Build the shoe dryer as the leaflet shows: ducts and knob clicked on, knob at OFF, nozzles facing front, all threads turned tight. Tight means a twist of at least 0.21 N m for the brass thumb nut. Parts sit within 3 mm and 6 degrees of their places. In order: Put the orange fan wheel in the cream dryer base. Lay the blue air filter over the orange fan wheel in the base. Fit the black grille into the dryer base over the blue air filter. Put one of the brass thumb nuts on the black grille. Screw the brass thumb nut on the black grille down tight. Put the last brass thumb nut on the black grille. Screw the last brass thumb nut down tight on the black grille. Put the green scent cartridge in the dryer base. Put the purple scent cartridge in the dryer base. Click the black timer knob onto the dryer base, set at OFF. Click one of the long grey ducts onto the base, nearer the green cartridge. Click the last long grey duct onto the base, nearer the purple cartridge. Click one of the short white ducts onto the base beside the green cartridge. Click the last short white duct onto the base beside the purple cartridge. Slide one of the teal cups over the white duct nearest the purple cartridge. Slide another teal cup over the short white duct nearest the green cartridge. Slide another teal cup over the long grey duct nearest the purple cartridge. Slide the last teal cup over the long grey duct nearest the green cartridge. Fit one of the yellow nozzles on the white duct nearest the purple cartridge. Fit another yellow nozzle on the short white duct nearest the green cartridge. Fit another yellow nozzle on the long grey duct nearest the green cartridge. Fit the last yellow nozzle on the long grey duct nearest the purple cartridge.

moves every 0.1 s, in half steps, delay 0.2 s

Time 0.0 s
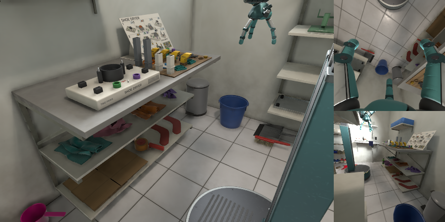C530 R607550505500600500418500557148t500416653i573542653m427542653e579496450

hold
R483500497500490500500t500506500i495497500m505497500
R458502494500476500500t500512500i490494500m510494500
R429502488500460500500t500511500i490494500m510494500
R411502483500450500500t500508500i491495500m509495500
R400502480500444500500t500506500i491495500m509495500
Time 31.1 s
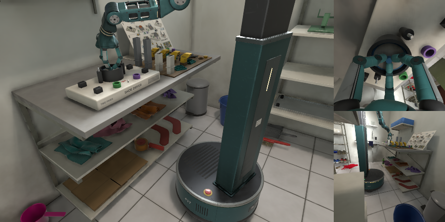C530 R435573483500600500581500441014t500483650i513507649m487507649e513503485

R501424503501500498500i501500500m499500500
R510410511501502498500t500502499i498499499m502499499
R529404529501510498500
R556422551499518497500t500501500
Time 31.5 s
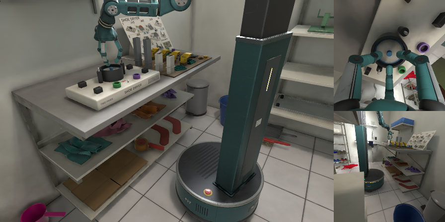C530 R435565483500600500581500441039t500472653i524514653m476514653e514504486

R579462572499524497500
R593500587501528498500
R597520592502530497500
R595526591502532497500
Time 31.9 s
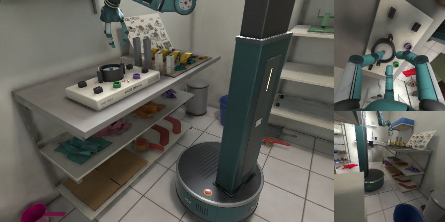C530 R445547492500600500574500432036t500474652i523513652m477513652e520509490

R593528591502532497500
R590528592502530497500
R589528594501530498500
R588526595501530498500
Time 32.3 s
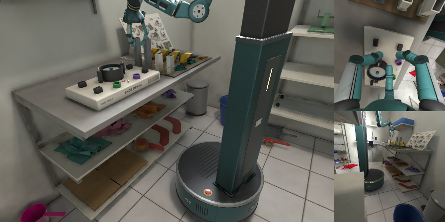C530 R465552512501600500557500418036t500474653i523513652m477513652e537517496

R585526596502532497500
R582526597502532497500
R581528599502530497500
R579528602501530498500
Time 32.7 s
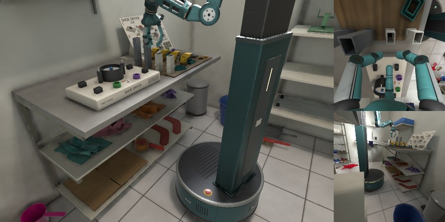C530 R484558532502600500537499407036t500474653i523513652m477513652e550520500

R576526604501530498500
R575526606502532497500
R572526607502532497500
R571528609502530497500
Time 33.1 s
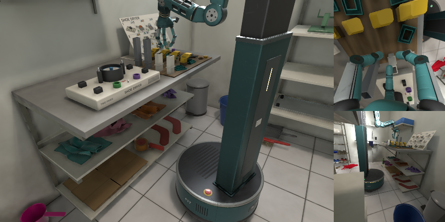C530 R501563553503600498514498401036t500474653i523513652m477513652e556521502

R567526611504530498500
R564526612504530498500
R563526614501532498500
R562526613501530498500
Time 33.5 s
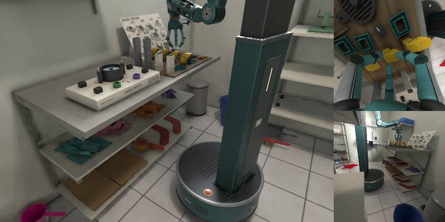C530 R517569576505600498491498400036t500474653i523513652m477513652e554520509

R559528609501528498500
R550532592501526498500
R532540560504516498500
R514542531504508498500
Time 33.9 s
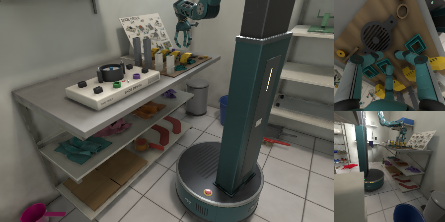C530 R530575600505600496469498405036t500474653i523513652m477513652e551515526

R503526511
hold
hold
hold
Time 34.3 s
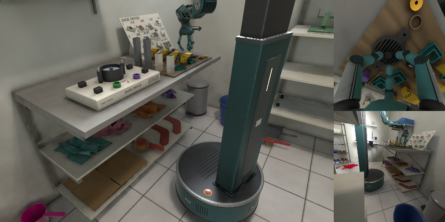C530 R535583608505600496461498408036t500474653i523513652m477513652e549511534

R496518502
R495534504500502500500
R496536502
R498530499
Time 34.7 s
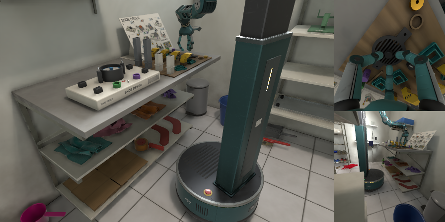C530 R535584608506600497461499408036t500474653i523513652m477513652e549511535

R501518498
hold
hold
hold
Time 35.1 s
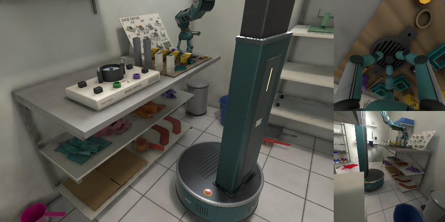C530 R534590608506600496461499408036t500474653i523513652m477513652e548509537

Rt500503500i498499500m502499500
Rt500509500i493496500m507496500
Rt500512500i490494500m510494500
Rt500502499i498499499m502499499
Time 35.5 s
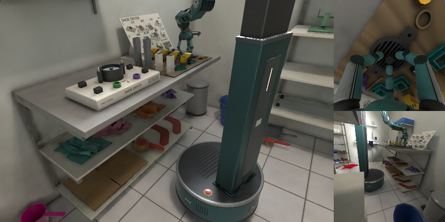C530 R534590608505600497461499408033t500476653i522513652m478513652e548509537

Rt500507497i491495496m509495496
Rt500513494i484491491m516491491
Rt500517492i479488488m521488488
hold
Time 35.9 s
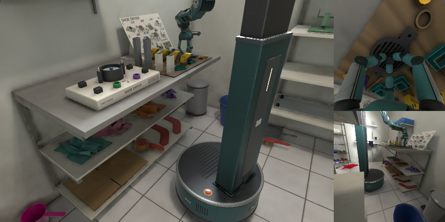C530 R534590608506600497461499408018t500484652i515509651m485509651e548509537

hold
R500474500
R500446500
R500422500
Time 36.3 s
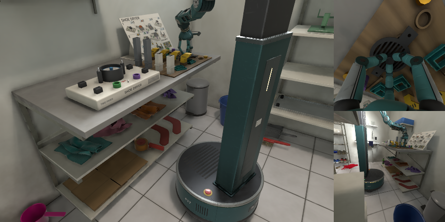C530 R534590608506600496461499408016t500485652i515509651m486508651e548509537

R500404500
R500384500
R497374498
R485376482497494501500
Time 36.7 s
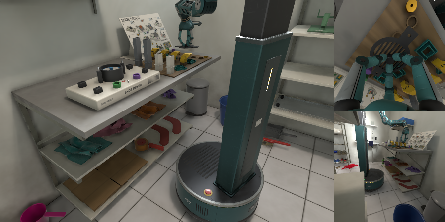C530 R534572608505600497461500408016t500485652i515509651m486508651e549512533

R468386463497486501500
R448420435500476500500
R430456410500470500500
R419484397497466501500
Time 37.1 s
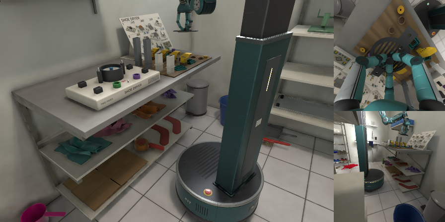C530 R530547603505600498467499406016t500485652i515509651m486508651e548512532

R416498395499464502500
R416504395499466502500
R417504396499466502500
R417504396499464502500
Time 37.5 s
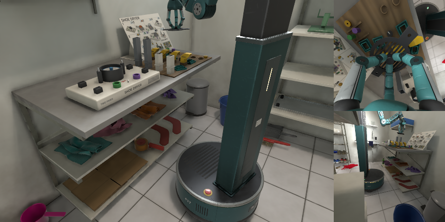C530 R513543581505600500491500400016t500485652i515509651m486508651e546516521

R416506395497464501500
R416504395496464502500
R416504395498464503500
R416504395498464503500
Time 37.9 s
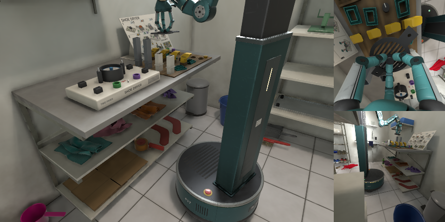C530 R498544562505600501514500401016t500485652i515509651m486508651e545518511

R416504395499466502500
R416504395499466502500
R414504394498464503500
R414504394498464503500
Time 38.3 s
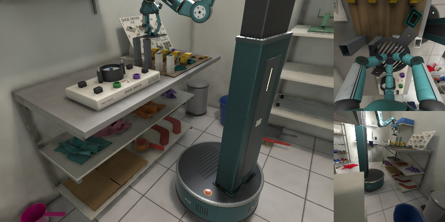C530 R478545537503600502542500409016t500485652i515509651m486508651e540518504

R416504395498464503500
R417502396496464502500
R417502396496464502500
R416502395499466502500
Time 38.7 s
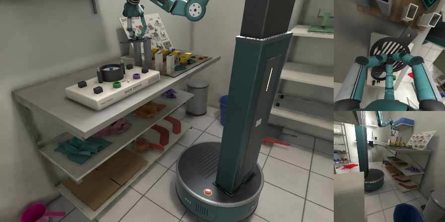C530 R460546515502600502565500424016t500485652i515509651m486508651e532515498

R417508396499466502500
R422524403498468503500
R435546418498472503500
R458562445498482503500
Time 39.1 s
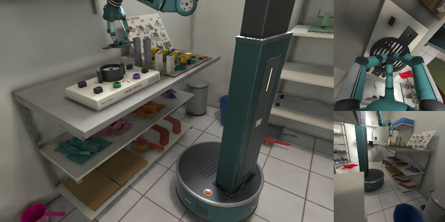C530 R442547493501600501582500442016t500485652i515509651m486508651e520509491

R480566474498490503500m519490489
R494544494
R499516502499500502500
hold
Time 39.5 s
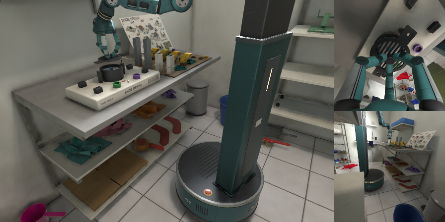C530 R435559482500600501588500453016t500485652i515509651m486508651e515505486

R500500500m516491491
Rt500508496i489493493
Rt500492504i508504505m492504505
Rt500494504i505503504m495503504
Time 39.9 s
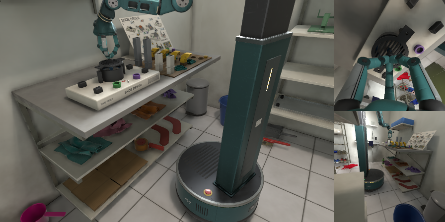C530 R435560483500600500588500452000t500493648i506504647m494503647e515505487

Rt500502499i496498498m504498498
Rt500498501i503502502m497502502
Rt500504498i495497498m505497498
Rt500496502i504503503m496502503
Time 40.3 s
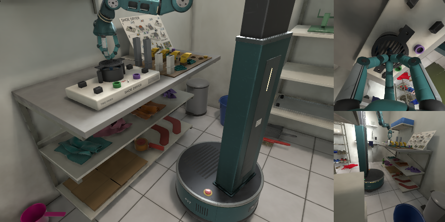C530 R435560483500600500588500452002t500490650i508505649m493504649e515505487

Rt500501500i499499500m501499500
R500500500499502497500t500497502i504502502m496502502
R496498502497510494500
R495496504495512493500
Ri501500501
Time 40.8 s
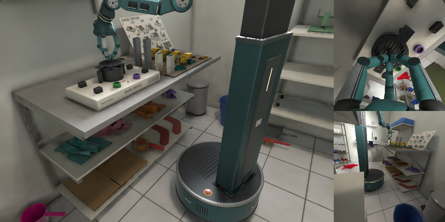C530 R435560482500600500588500452006t500488651i510506651m491505651e515505487

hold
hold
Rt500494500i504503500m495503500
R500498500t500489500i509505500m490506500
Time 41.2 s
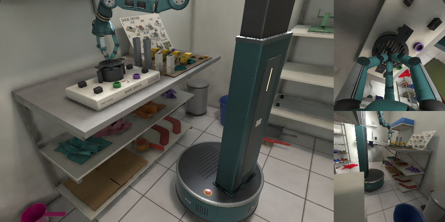C530 R434560483504600498585496447010t500487652i512507652m489507652e512503487

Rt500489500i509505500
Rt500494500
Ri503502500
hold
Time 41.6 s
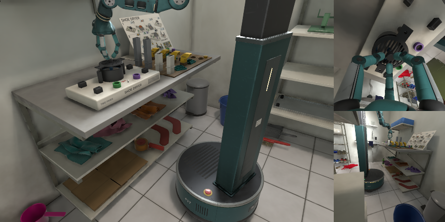C530 R434559483504600498585496447028t500477652i519511652m481511652e512503487

R503498499501500503500
R506500497503500506500
R509500496503500506500
R505500499502500504500
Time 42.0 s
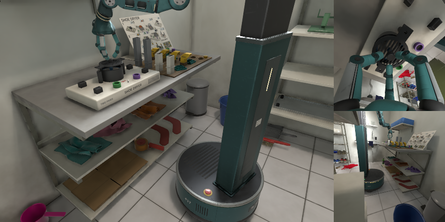C530 R434559483502600498585497447033t500475652i522512652m479512652e512503487

R500502500
R500510500
R500514500
R500516500
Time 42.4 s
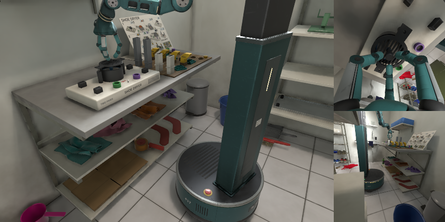C530 R435560482500600500585500447033t500475652i522512652m479512652e515505486

R499512502
R500510500
R500506500
R500502500
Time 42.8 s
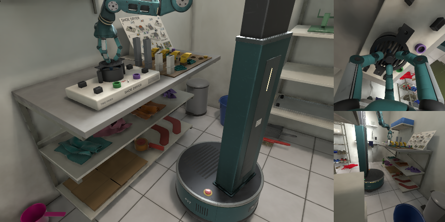C530 R435563483500600500585500447033t500475652i522512652m479512652e515505486

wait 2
Rt500505500i496497500m504498500
Rt500510500i491495500m509495500
Rt500502499i497498499m502499499
Rt500507497i490494495m510494496
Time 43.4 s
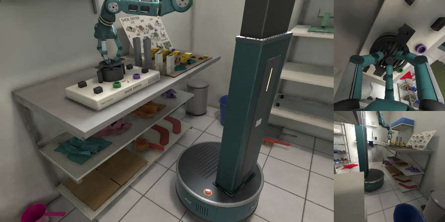C530 R435563482500600500585500447031t500476652i521512653m479512652e515505486

Rt500500501i499500500m503498500
Rt500499500i499500500m500500501
Rt500506497i491495496m508496496
Rt500511495i485491492m513492492
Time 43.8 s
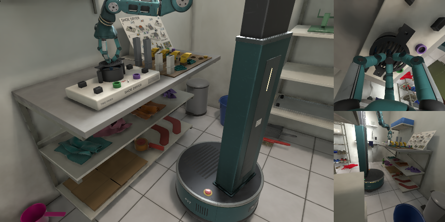C530 R435563482500600500585500447019t500482652i515509652m485509652e515505486

Ri486492492
Rt500510495i486492492m514492492
Rt500510495
Rt500511495i485492492
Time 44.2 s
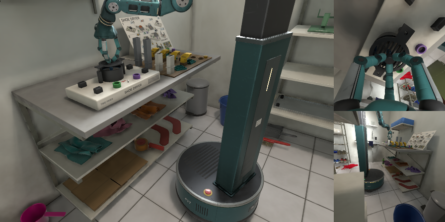C530 R435563482500600500585500447017t500483651i514508651m486508651e515505486

Ri485491491m515491491
R500500500501504498500i484491491
R499500502501512498500t500512495m516491491
R497502501501514498500t500512494i483491490
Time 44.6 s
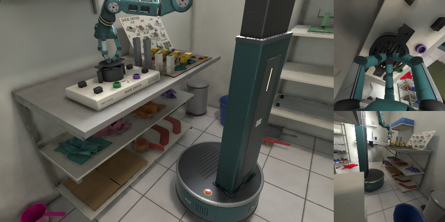C530 R435563482500600500585500447017t500483651i514508651m486508651e515505486

R500508500500508500500m516491490
R500510500t500513494i482490490m517490490
hold
R500500500i482490489
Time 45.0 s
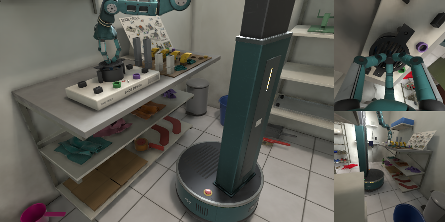C530 R435565483501600500581500441016t500483651i514508651m486508651e513504485

Rt500514493i481490488m518490489
hold
R500502500i480489488m519489489
R500510500
R500514500
R500514500
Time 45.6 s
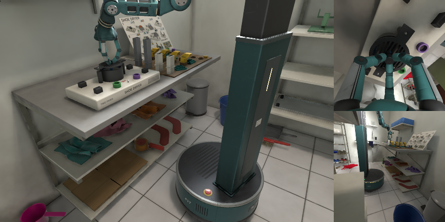C530 R435565483501600500581500441016t500483651i514508651m486508651e513504486

R500510500
hold
hold
Rt500512494i484491490m515491491
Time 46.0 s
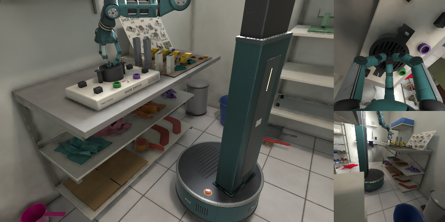C530 R435568483501600500581500441016t500483651i514508651m486508651e513504485

Rt500504498i494497497m506497497
Rt500499500i501500500m499500500
Rt500499500
Rt500498500i501501500m499501500
Rt500498500i502501500m498501500
Rt500495500i505503500m495503500
Rt500494500i506503500m494503500
Rt500496501i505503501
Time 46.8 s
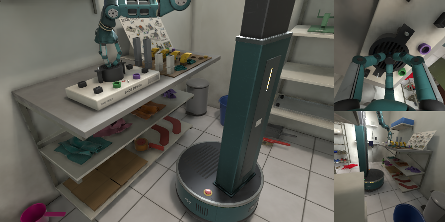C530 R435568483501600500581500441022t500480652i516509652m484510652e513504485

Rt500498501
Rm499501501
Rt500499500
hold
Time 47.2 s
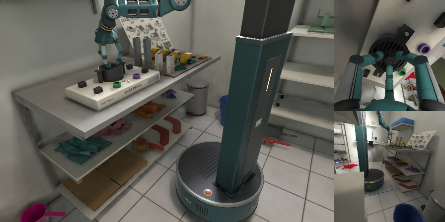C530 R435568483501600500581500441035t500474652i522513653m478513652e513504485

hold
R500478500t500501500m501500500
R502454504500502500500
R514440524500508500500
R526436550499514497500
R542446583498522496500
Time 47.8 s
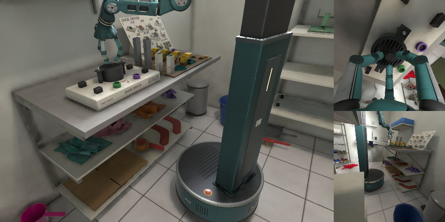C530 R435562483500600500580500440034t500475652i522513653m478513653e514504486

R552460605498530496500
R561468614498534496500
R561468614498534496500
R561468614498534496500
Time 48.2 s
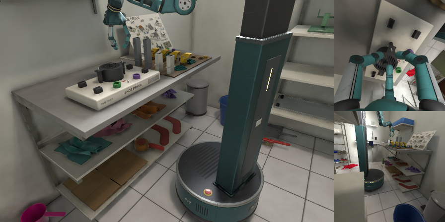C530 R445551502501600498568498427034t500475652i522513653m478513652e519508492

R561468614498534496500
R560468616498534496500
R560468616498534496500
R560468616498534496500
